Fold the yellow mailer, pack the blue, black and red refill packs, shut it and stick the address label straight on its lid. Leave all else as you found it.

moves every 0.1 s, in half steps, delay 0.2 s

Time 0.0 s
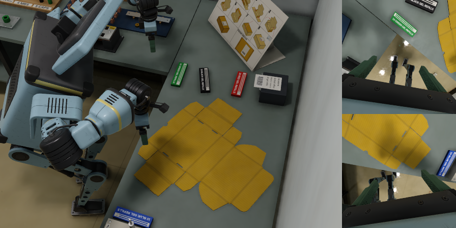C552 R460806467501600500509500400110e407747410 L466800575501600500510500400110e427761642

hold
R500494500e497490503 L500494500e515522500
R498478501e491470507 L500478500e534550497
R500464500e488454510 L501464504e540552489
R500460500e490450509 L501462504501498498500e533540483
R500468500e494456508 L501470502e521520486
R502484499e499472504 L502484499501500502500
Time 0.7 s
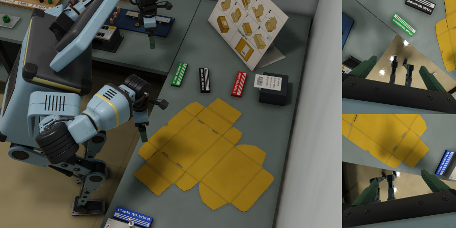C552 R460799467501600500509500400110e405738412 L466792576501600500510500400110e435770640

hold
L500502500
hold
hold
hold
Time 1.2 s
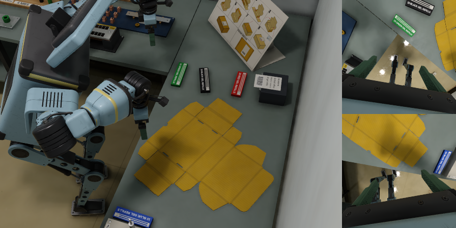C552 R460798467501600500509500400110e405735413 L466791575500600500510500400110e436771639

hold
R504500499501500498500
R508498498500500494500
R513498496502500491500
R520498497503500487500e489500497
R527496492503500482500e484498496
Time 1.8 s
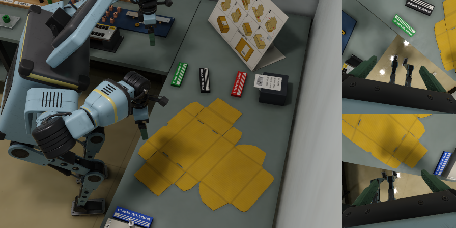C552 R462797466505600501509501400110e404735412 L466791575501600500510500400110e436770639

R531492491504500478500e481500493
R535488492506500476500e480504489
R541486491506500471500e478506487
R545482490505498467500e475506486
R546476487505496465500e473506487
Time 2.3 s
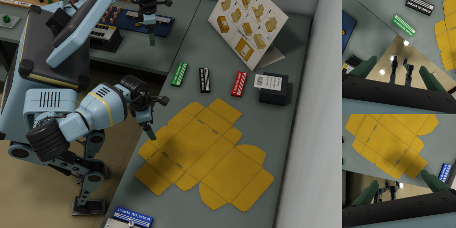C552 R471795464526596506510503401110e399736410 L466791575501600500510500400110e436771639

R549470488506494463500e471508485
R549464490507492459500e470512483
R547456491507490457500e468514482
R543448492506490455500e468516482
R540442495507488452500e467518480
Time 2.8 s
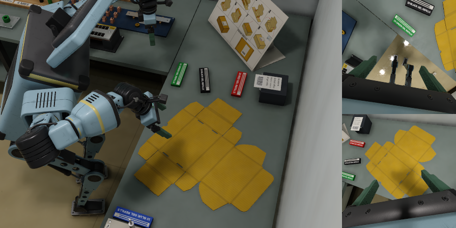C552 R484786461558580514518505402110e392739406 L466791575501600500510500400110e436771639

R534436501507482450500e466520481
R524432506504480449500e468524482
R515428510502478448500e470526481
R504424515502474448500e470528481
R492424523502470448500e472532481
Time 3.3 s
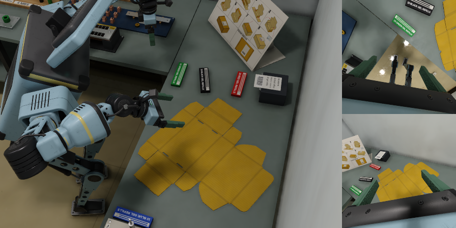C552 R492767462585544530535497406110e383745400 L466791575501600500510500400110e436771639

R477426529501468446500e474536480
R463430537500464446500e476536480
R449436541496460447500e480540481
R436444545493458446500e484544481
R422452547491456444500e489546482
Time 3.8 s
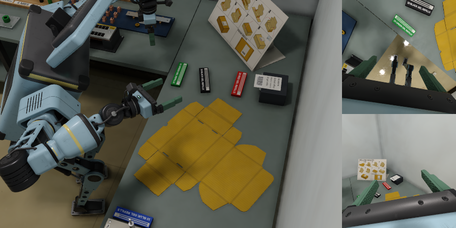C552 R484748471581501559557473422110e376754395 L466791575501600500510500400110e436770639

R410466550486454444500
R403480546483454438500
R399494541479454431500e510556483
R401510534473456426500e522564483
R412526527472460421500e533564485
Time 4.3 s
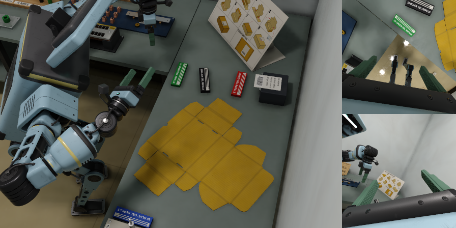C552 R459740483541476588555429455110e375767390 L466791575501600500510500400110e436771639

R427540522473464416500e544560488
R443552520474468414500e554552493
R457562518475470411500e562548497
R470568519477472411500
R481572520478470413500
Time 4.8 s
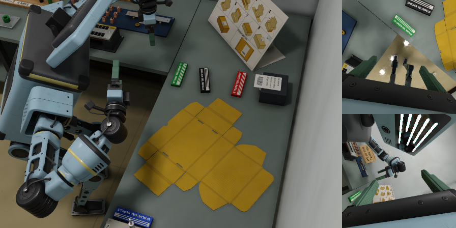C552 R440752489493488599492401487110e387782388 L466791575501600500510500400110e436771639

R489578520476468415500
R499582519475466418500
R506582515474464422500e575506523
R513580511475462426500e557468519
R519580507473460426500e556462524
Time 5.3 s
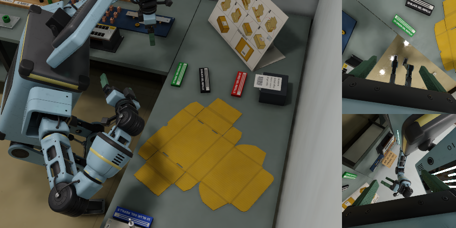C552 R438774494467526591425434492110e408791393 L466791575501600500510500400110e436770639

R526578503470458429500e562474528
R534568497470458438500e561476531
R537558492468460445500e554474531
R538548487467462449500e544470531
R541542482468462453500e537466529
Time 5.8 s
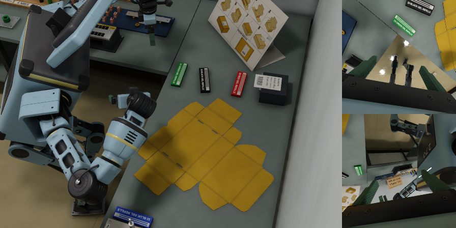C552 R446793494466570563407484468110e423783400 L466790575501600500510500400110e436770639

R542532480468464459500e532468526
R542522480469468465500e531466531
R540516480471472469500e524466527
R538510479472474473500e519468524
R535504478473476476500e517470522
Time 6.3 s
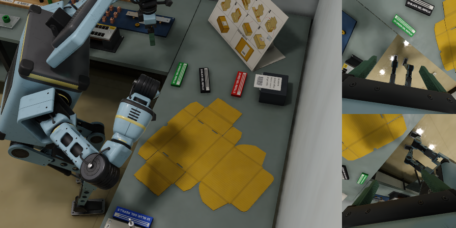C552 R457801489482594530420504440110e432774408 L466791575501600500510500400110e436771639

R532502481476480480500e514474521
R527498484479484483500e512476520
R523496485482486486500e509480516
R517496487485490490500e505484511
R512496490488492493500e505488509
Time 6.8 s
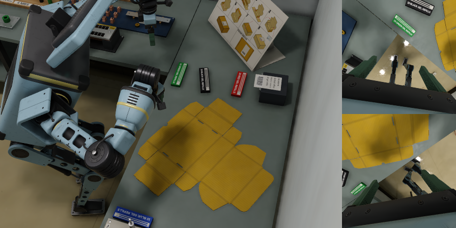C552 R466801484496600506433502425110e435767414 L466791575501600500510500400110e436771639

R509496495493496496500e504492507
R504500499498498499500e501496502
hold
hold
hold
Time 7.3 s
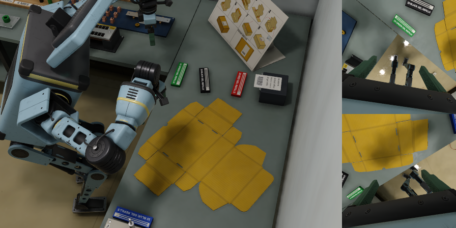C552 R468801483500600500437500423110e436765415 L466791575501600500510500400110e436771639

B501500497
B505501487
B510502472
B515503458
B520504446
B524504438
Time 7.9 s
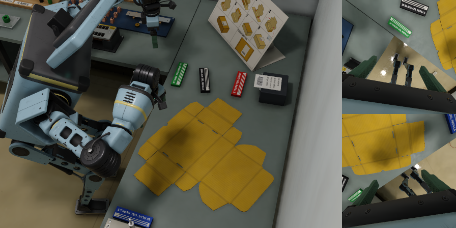C552 R467801475500600500431500428110e430765410 L472790568501600500502500400110e448771633

R502500499 B526504432
B526504428
B526504428
B525503432
L500500500 B522503439
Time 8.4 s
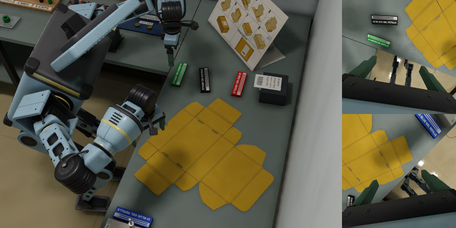C552 R463801450500600500414500448110e410765397 L492791538501600500476500403110e485771608

B519503447
B515503459
B510502472
B505501487
hold
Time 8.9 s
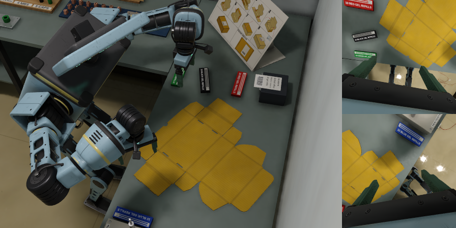C552 R456801434500600500406500465110e394765391 L500791515500600500459500409110e506771585

hold
hold
hold
hold
R509518526500514500470 L505522482500486506480e499494496
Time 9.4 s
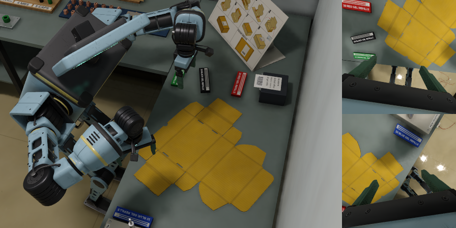C552 R455801433500600500406500465110e394765391 L500791515501600500458500409110e506771585

R520536557499528498500 L513548463497470513500e498490499
R530552579499538496500 L519566449497456518500e497486488
R534560590499546496500 L523576440497448519500e500504479
R535562596499548496500 L523580435495446520500e505526467
R535564596499548496500 L523582433495446520500e507540465
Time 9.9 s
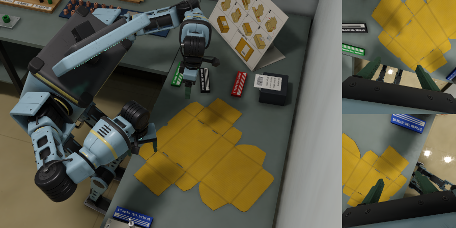C552 R461811449502600499400502492080e406764396 L504804504489599497488495401090e506769582

R535564596499550496500 L523582433495446520500
R535562596499550496500 L523582433495446520500
R537564596499550496500 L525582433497446519500e500562465
R537564596498548494500 L525582433497446519500
R535564596498548494500e574514581 L525584435495446520500
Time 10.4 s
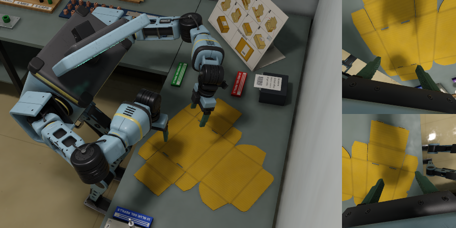C552 R471829476504600497408505538080e430765412 L511826486475595484539495408090e507783571

R534566590501546496500e568518587 L525584439495450518500
R525584568501536496500e554542568 L517592456497462513500
R516596541499522498500e538554546 L509596473498478507500e493530490
R507576519499510498500 L504578484499490502500e493544490
R504542505 L503550495
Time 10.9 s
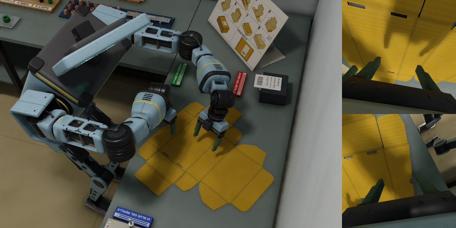C552 R478851497505600494427508568080e446774432 L516850473470591470571500430090e506796562

R502514499 L500524500
R501510498502500499500
hold
hold
R509506489 L499530502
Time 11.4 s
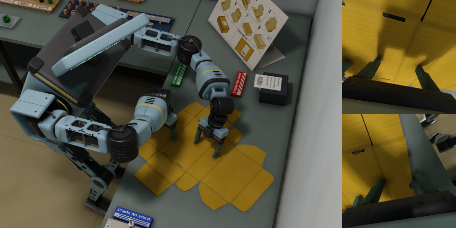C552 R478855498506600495428507569079e447777432 L517854472471590468572499431089e505800562

R519506480 L499538502
R521504478 L499540502
R517504481
R513502486
R513498486495500497500
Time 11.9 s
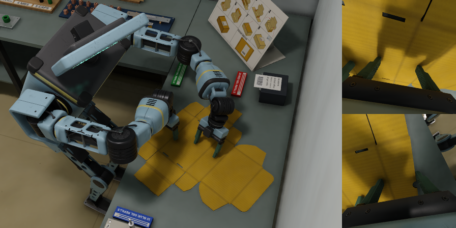C552 R480855496505600496428506569082e446778431 L517854472471590468572499431089e505801562

R513490486490500493500
R513480486486500485500
R513468486482500480500
R516460483480502479500
R521458480484502486500
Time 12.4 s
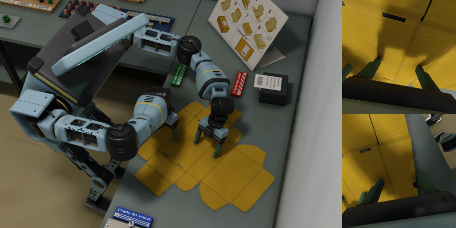C552 R480851496513598488428517568082e447773433 L517854472471590467573498431089e505801562

R528460475490500493500
R533464470494500493507
R531470471493502491500
R513476486
R492488508493502491500
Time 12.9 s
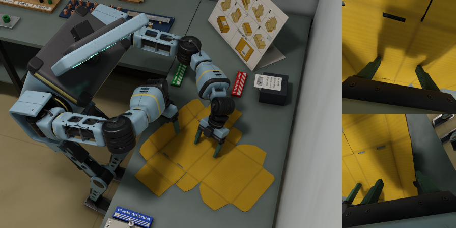C552 R483841492519596482430526566082e445766434 L517854472471590468573499431089e505801562

R474514526497500497500e509492526
R469542531501500502500
R481562520506500507500
R495566505509500510500
R507550494514500515500
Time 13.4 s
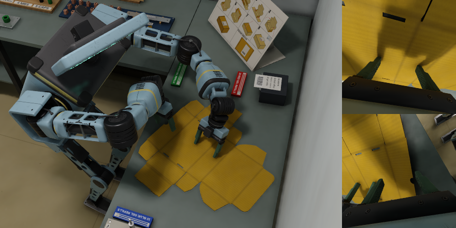C552 R478847498520596481431528566080e448768438 L517854472471590467573499431089e505800562

R511530489517500518500
R517512485514500515500
R519502484505500505500
R517478487486500485500
R515456487473500470500
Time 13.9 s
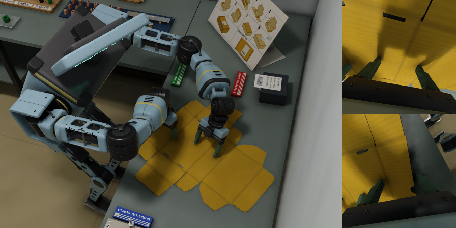C552 R480854495509599492428512569080e447776432 L517854472471590468573499431089e505800562

R518446483488502466500e485444500
R527448470508502471500e468460459
R540458456512500484500e464478444 L497532503
R552472448508500498500e473496456 L497524503
R557494445505500503500e483508467
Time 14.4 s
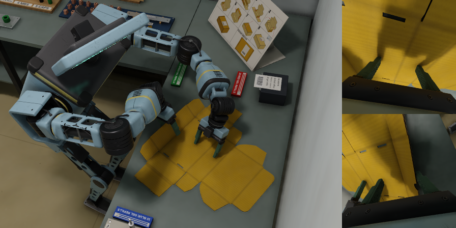C552 R486841490533594486435533568081e442765429 L517854472471590468573499431089e505800562

R554510450 L497522503
R543520459
R529524471
R516518483
R505512495499500502500
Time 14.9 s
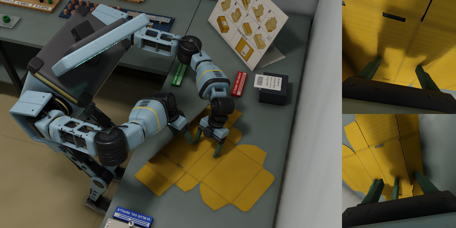C552 R497842479531594489434530569080e440768423 L517854472471590468573499431089e505800562

R485502514502498514500
R468496534503498524500 L497516503
R465504539503498524500 L497486503
R465516532503500520500 L498450507504502499500
R452518515502500516500 L501420535504500491500
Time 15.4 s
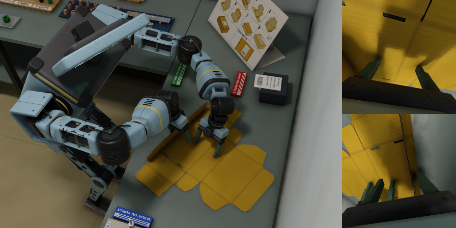C552 R492842484518598491430520568080e442769426 L517854472471591469573500431090e505800562

R439516498501500512500 L501416572507498479500
R440512479498500507500 L502436605512498470500
R444506464496500501500e471486464 L503456622515496465500
R448502456497500497500e463480458 L504464628515496465500
R446502455496500495500 L503466630513496465500
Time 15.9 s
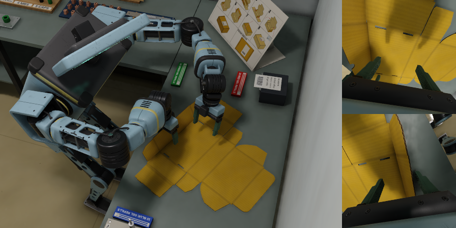C552 R478846482510599490428514568080e439769421 L517836493492597476573489432090e508785583

R446502457497500497500 L502486626513498472500
R446502457495500497500 L498518619511498478500e476492600
R448502456495500497500 L497566580507498488500
R451502460497500497500 L496598538
R470504473498500499500 L497574513
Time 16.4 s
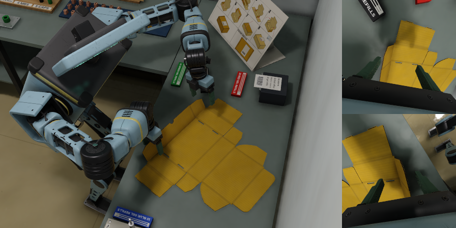C552 R463846470514598487429520568080e428766410 L517837524516598485571478433090e503782610

L501524504
L501502502
hold
R500500500500500500460 L500502500500500500460
R505502496498500499460 L499502498497500497460
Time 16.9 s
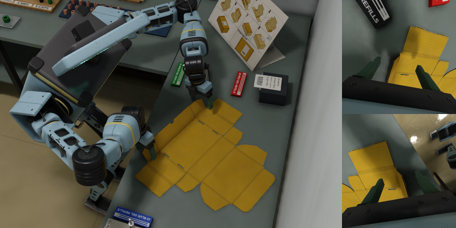C552 R459846466515598486429521567080e424766407 L517847526515598486571479433090e503786611

R509502493495498495460 L499500498495498495460
R507500496497498497460 L498500499497498497460
R501500498499500498460 L498500499499500498460
R499500498500500500465 L499500498500500500460
R502500499 L502500499501502502473
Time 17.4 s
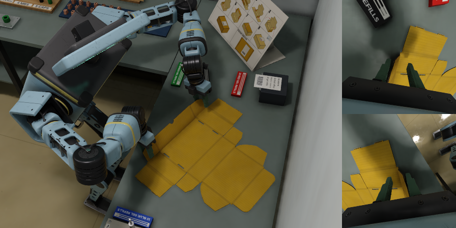C552 R460847465518597484429524566020e424766407 L517847525518597484571476434027e503787612

R507498496504490507500 L507498494505510505500
R510502493508476514500 L509498489513522509500
R521502486507454519500 L516498477517546508500
R530502481505432519500e492510492 L520498467518568505500
R538504481505418517500e496510495 L512500461516576504500e514490440
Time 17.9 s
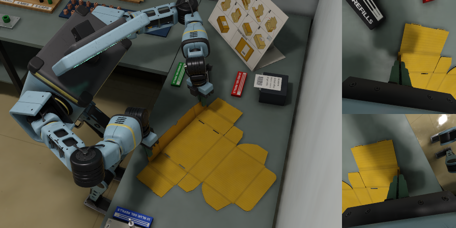C552 R463845463511599489417516553002e422766405 L519846523511599489558484420002e505786607

R543506482504410513500e501514496 L501500460513574501500
R543506484501406510500e509516502 L491500459510572499500
R545506491498404507500e517516508 L482500459505574496500
R548504499497398505500e523512514 L478500458503578495500
R544504509495394504500e529510521 L472500458503582495500
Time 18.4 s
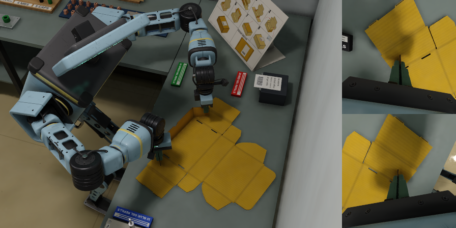C552 R474845459505600496404504473002e423769405 L519846513504600496492496400002e508784593

R538506518495394504500e529510521 L465500458503584495500
R532506524495392505500e529514521 L458500462503584495500
R525506530495390505500e529516523 L453500465503584495500
R514508534495392505500e525508522 L448500471503582495500
R502508537495392504500 L445498476503582495500
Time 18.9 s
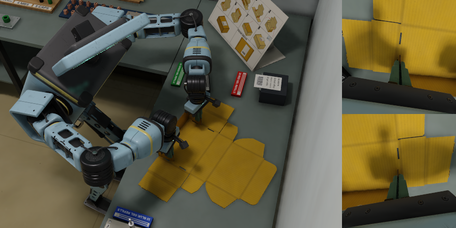C552 R484845464506600496473498404002e430772410 L509846503505600497423502437002e508783582

R493508533495394504500 L445498480503580495500
R483510530493398506500 L446500486503576497500
R481510522493412506500e508504508 L452500491503562497500
R480510512495432504500e503500503 L463498494503544497500
R487508506497460503500 L478498496502524499500
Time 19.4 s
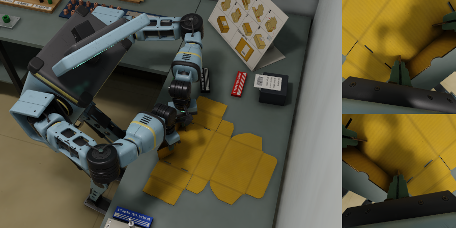C552 R482845472507600498562494422002e433773413 L494847498506600497400506503002e508784576

R499508498499494502500 L495498497500502500500
R514508484502542499500 L519498501497456503500
R524504466503586495500 L540494503494412502500
R517502456504602486500e481492483 L547492514486396494500e502490529
R506498455502600477500 L539488522479398485500
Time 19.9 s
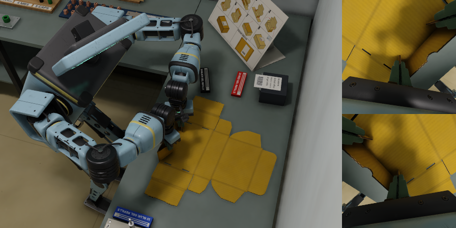C552 R483845469507600497547494412002e432773412 L496846498506600497402506479002e508784576

R494496456502598470500 L530486533475402484500e501508549
R486496456506598469500 L525486539473404487500e500524554
R488500470507570479500e472510473 L517490531479432491500
R494504487504530491500 L508496512491472496500
hold
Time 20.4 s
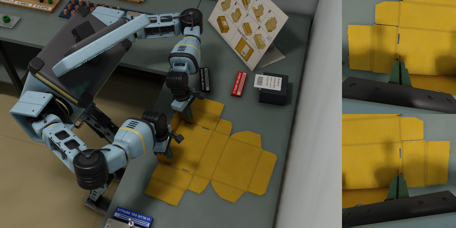C552 R482842458525596489464499407002e423771404 L504843506524596489453502412002e508785589

hold
R500508500500500500540 L501500498500498500540
R501510498501500502540 L504502499501498502540
R505508496501502504540 L506504498501500504540
R509508493504502505536 L510508499502500508540
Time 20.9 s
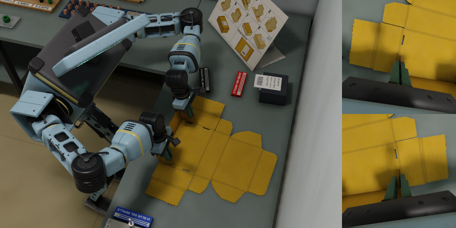C552 R482843458524596489462499408024e423772404 L504843506524596489456501410016e508786589

R519518484512502513500 L522520496503500518530
R530528473520502521500 L540530493504498530500
R546532456522504525500 L562534491505498534500
R555530443519504522500 L577532493506498529500
R559520436512502513500 L588520496503498518500
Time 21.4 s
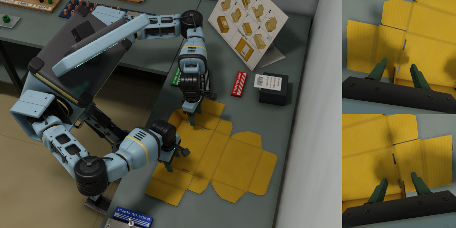C552 R489849451509600501459505409060e425779404 L513849505505600492457495410060e508790587

R562510431 L593510497500500506500
R562508425 L596510500
R557512430501500498500 L590514502500500500500
R536520457e516512514 L556520501
R511524487 L518524499
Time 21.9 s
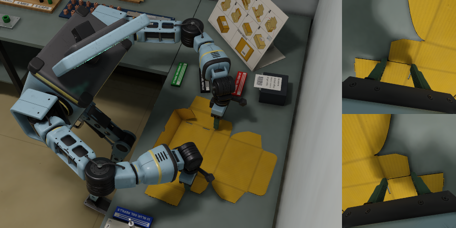C552 R506853433503600508458508410060e430786408 L539853505496600493458492410060e508794579

R500514500 L500516500499500498500
hold
R498508501
hold
R501508502 L498508499
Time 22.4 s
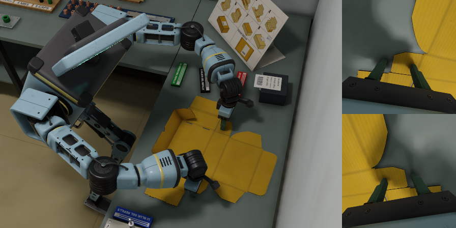C552 R507855431504600507458508410060e431786409 L541855504497600493458493410060e508795578

R506506513 L494506485
R508506523 L488506472
R508506523 L488504470
R506504515 L493504481
L497502490
R502500508 L498498494496500501500
